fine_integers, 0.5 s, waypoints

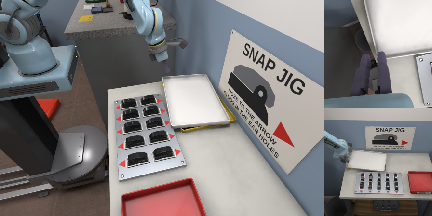R 590 -192 72, 31 -4 -95, -13 -99 0, 13. Camera 431 -810 442, 16 72 -68, 97 -23 -2
59029,-19248,7212,30777,-2065,4881,1278

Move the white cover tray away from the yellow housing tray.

60000,-19481,3812,30792,-2014,4883,1278
